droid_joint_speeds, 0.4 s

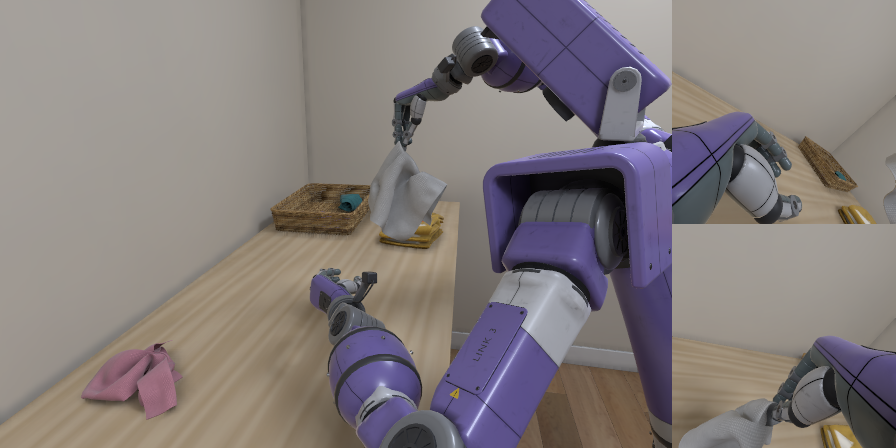R joints 153 32 -88 106 80 -79 77, 522 -12 1208, 16 15 -97, 98 6 17, 0, tips 14 41 125, 19 54 126, 4 50 126, -12 47 122. L joints 17 55 -9 123 14 -7 117, 496 181 951, 42 -89 -15, -91 -42 -7, 30, tips 15 -24 124, 21 -69 125, 4 -70 125, -12 -70 122. Torso joints 395. Base. Camera -133 725 1333, 73 -61 -30, -65 -76 -3

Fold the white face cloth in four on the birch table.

[0.00, 0.00, 0.00, 0.00, 0.00, 0.00, 0.00, 1.00, 0.000, 0.000, 0.000, 0.000, 0.000, 0.000, 0.000, 0.000, 0.000, 0.000, 0.000, 0.000, 0.00, 0.00, 0.00, 0.00, 0.00, 0.00, 0.00, 0.68, 0.000, 0.000, 0.000, 0.000, 0.000, 0.000, 0.000, 0.000, 0.000, 0.000, 0.000, 0.000, 0.000, -0.040, 0.036, -0.501]
